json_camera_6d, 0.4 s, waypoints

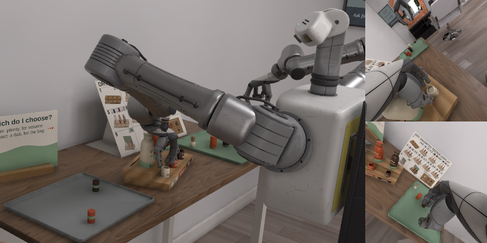R 279 -53 1827, -8 96 29, -83 -22 52, 37, tips 14 24 134, 26 77 136, 7 78 136, -11 44 71. L -57 132 1589, -7 95 30, -61 20 -77, 29, tips 15 -29 134, 26 -74 135, 6 -73 135, -11 -45 65. Base. Camera 1497, 7 -96 -28
{"right": {"position": [0.279, -0.053, 1.827], "rotation": [-0.556, 0.197, -0.807, -0.828, -0.220, 0.516], "gripper": 0.037, "thumb": [0.014, 0.024, 0.134], "index": [0.026, 0.077, 0.136], "middle": [0.007, 0.078, 0.136], "ring": [-0.011, 0.044, 0.071]}, "left": {"position": [-0.057, 0.132, 1.589], "rotation": [0.790, 0.241, -0.564, -0.609, 0.197, -0.768], "gripper": 0.029, "thumb": [0.015, -0.029, 0.134], "index": [0.026, -0.074, 0.135], "middle": [0.006, -0.073, 0.135], "ring": [-0.011, -0.045, 0.065]}, "base": [0.000, 0.000, 0.000]}

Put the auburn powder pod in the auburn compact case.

{"right": {"position": [0.279, -0.053, 1.826], "rotation": [-0.556, 0.197, -0.807, -0.828, -0.220, 0.516], "gripper": 0.037, "thumb": [0.014, 0.024, 0.134], "index": [0.026, 0.078, 0.136], "middle": [0.008, 0.078, 0.136], "ring": [-0.011, 0.044, 0.071]}, "left": {"position": [-0.074, 0.134, 1.511], "rotation": [0.798, 0.240, -0.553, -0.598, 0.200, -0.776], "gripper": 0.030, "thumb": [0.015, -0.028, 0.134], "index": [0.026, -0.074, 0.135], "middle": [0.006, -0.074, 0.135], "ring": [-0.011, -0.044, 0.070]}, "base": [0.000, 0.000, 0.000]}
